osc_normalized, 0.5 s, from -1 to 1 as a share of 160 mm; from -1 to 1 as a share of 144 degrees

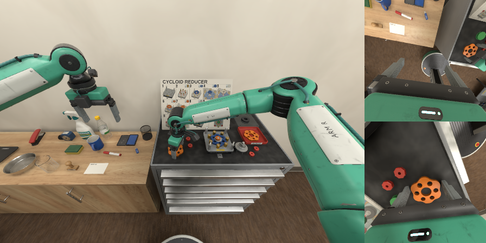R 529 18 14, -1 1 -100, -93 38 1, 86. L 510 306 237, 0 0 -100, 0 -100 0, 110. Base. Camera 141 1 531, 76 -1 -65, -1 -100 0

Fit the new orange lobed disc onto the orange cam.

[0.003, 0.000, 0.029, -0.001, 0.000, 0.004, -0.09, 0.000, 0.000, 0.000, 0.000, 0.000, 0.000, -1.00, 0.000, 0.000, 0.000]
